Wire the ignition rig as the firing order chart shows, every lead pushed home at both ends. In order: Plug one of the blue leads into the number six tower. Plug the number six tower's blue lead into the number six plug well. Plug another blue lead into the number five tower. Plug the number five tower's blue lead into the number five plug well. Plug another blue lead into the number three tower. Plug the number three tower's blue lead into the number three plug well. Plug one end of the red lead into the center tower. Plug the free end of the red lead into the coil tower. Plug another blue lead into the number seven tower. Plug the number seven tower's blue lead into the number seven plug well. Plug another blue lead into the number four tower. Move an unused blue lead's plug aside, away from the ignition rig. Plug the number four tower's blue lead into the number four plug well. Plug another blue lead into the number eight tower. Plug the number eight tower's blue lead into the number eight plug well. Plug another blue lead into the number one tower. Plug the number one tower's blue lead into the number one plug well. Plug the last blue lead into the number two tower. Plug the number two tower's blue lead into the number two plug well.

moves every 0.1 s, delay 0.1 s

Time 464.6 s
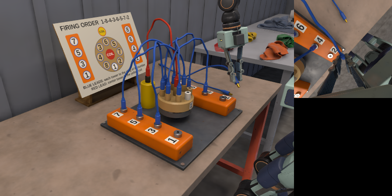C527 R584595468516598488597487522016e629462456

R475500454508516504500
R473499454509516504500
R471498454509515504500
R470496454511514504500
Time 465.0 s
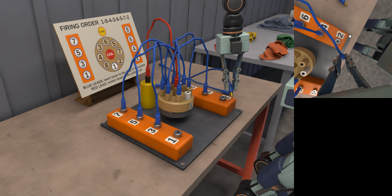C527 R573595448508600498600492497016e628462449

R468495456512512503500
R466492461514508502500
R463489466516504501500e475514465
R467487479516497501500
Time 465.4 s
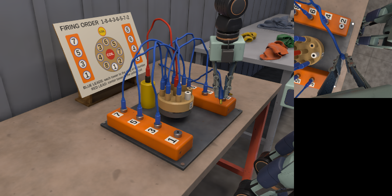C527 R559591430507598518599496484016e619466436

R472485492516491501500
R478485505514488501500
R483485512512485500500
R486487515511484500500
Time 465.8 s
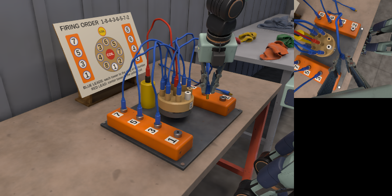C527 R549585430501592539600499501016e615470429

R487488516511484501500
R486491517511484502500
R486495518511484502500
R486502519510485503500
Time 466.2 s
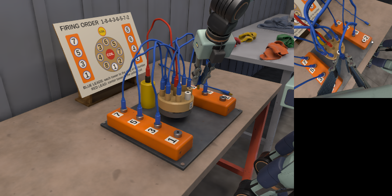C527 R543581437488585552597499524016e616469428

R488509519509487503500
R491514514506491502500
R495515508503495501500
R498510504
